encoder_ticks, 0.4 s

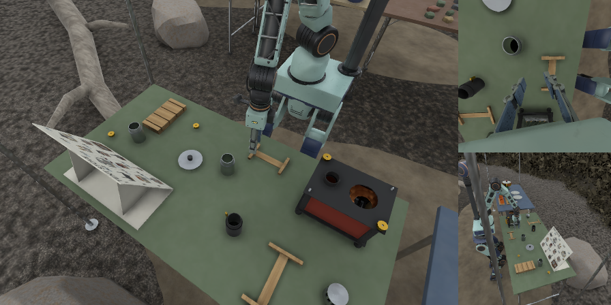R joints 30 22 28 133 -20 28 90, 372 -28 162, 0 1 -100, -97 -23 0, 48. Torso joints 357. Base. Camera 905 207 866, -50 -33 -80, -54 84 0
2395,2299,2367,3565,1815,2372,3076,48,357,0,0,2048

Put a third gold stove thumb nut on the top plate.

2568,2363,2319,3545,1752,2334,2913,48,356,0,0,2048
